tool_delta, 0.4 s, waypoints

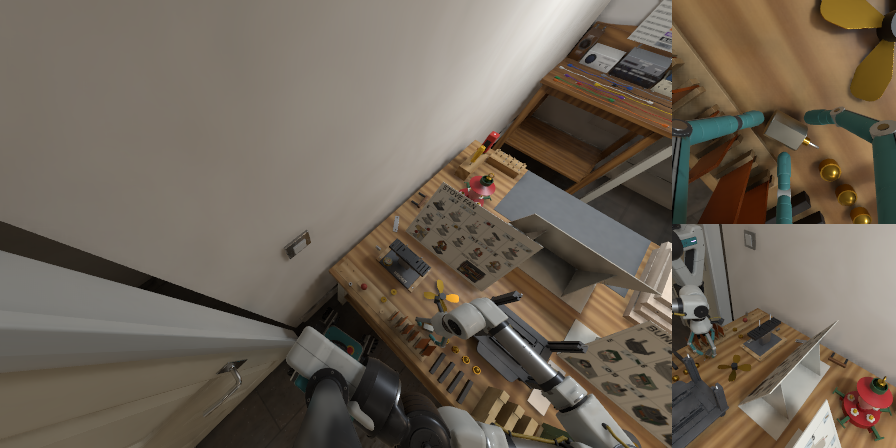R 368 1000 56, 0 100 0, 94 0 -34, 50, tips 0 -31 200, 27 16 200, -27 16 200. Base. Camera 1024, 0 88 47, 100 1 0

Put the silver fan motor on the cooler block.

R501500507500500502497t500503500i497499500m502499500 B501500500
